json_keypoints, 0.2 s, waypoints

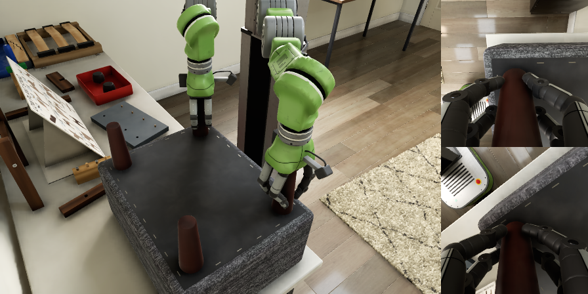R 406 299 235, 0 -1 -100, 56 83 -1, 17, tips 18 -16 145, 18 17 145, -18 26 147, -18 -21 147. L 409 623 235, 0 -1 -100, 100 -4 0, 20, tips 24 17 145, 18 -20 146, -18 -10 145, -18 13 145. Base. Camera 785 931 744, -44 -63 -64, -82 57 0
{"right": {"points": [405.9, 299.6, 355.4, 395.4, 283.4, 235.6, 415.9, 314.0, 235.3], "thumb": [18.1, -15.9, 144.8], "index": [18.4, 16.9, 144.9], "middle": [-18.4, 25.6, 147.5], "ring": [-18.4, -20.9, 146.8]}, "left": {"points": [409.1, 624.1, 354.7, 429.0, 622.0, 234.7, 388.8, 623.4, 234.7], "thumb": [24.3, 16.5, 145.2], "index": [18.4, -19.7, 146.3], "middle": [-18.4, -10.0, 144.8], "ring": [-18.4, 13.1, 144.8]}, "base": [0.0, 0.0, 0.000]}

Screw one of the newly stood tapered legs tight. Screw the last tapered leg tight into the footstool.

{"right": {"points": [405.8, 300.1, 354.7, 395.8, 284.5, 234.9, 415.2, 313.9, 234.6], "thumb": [18.0, -15.9, 144.9], "index": [18.4, 16.0, 144.9], "middle": [-18.4, 15.7, 145.1], "ring": [-18.4, -14.2, 145.0]}, "left": {"points": [410.0, 625.3, 353.5, 422.3, 623.3, 233.5, 397.2, 624.3, 233.6], "thumb": [19.3, 1.5, 138.8], "index": [17.9, 6.5, 134.8], "middle": [-18.9, 5.7, 135.8], "ring": [-19.4, -4.8, 136.8]}}
